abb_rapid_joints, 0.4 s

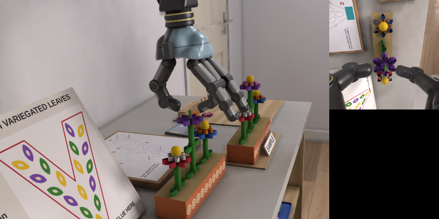R joints -30 56 44 79 -38 62 -97, 499 651 197, -6 0 -100, -100 7 6, 42, tips 0 -34 158, 30 111 168, 0 31 160, -30 110 168. Torso joints 578. Camera 167 1375 442, 46 -84 -29, -89 -46 -7
MoveAbsJ [-29.7,56.5,44.1,79.1,-37.7,61.6,-96.7], vmax, fine, tool0;
g_MoveTo 42.1;
Set_thumb [0.0,-33.9,158.1];
Set_index [30.3,110.7,167.7];
Set_middle [0.0,31.5,160.5];
Set_ring [-30.3,110.1,168.0];
Set_torso [578.3];

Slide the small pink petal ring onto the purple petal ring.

MoveAbsJ [-22.1,49.4,42.3,87.1,-32.9,58.0,-86.6], vmax, fine, tool0;
g_MoveTo 42.9;
Set_thumb [0.0,-34.2,158.2];
Set_index [30.3,124.0,157.2];
Set_middle [0.0,32.0,160.4];
Set_ring [-30.3,123.8,157.7];
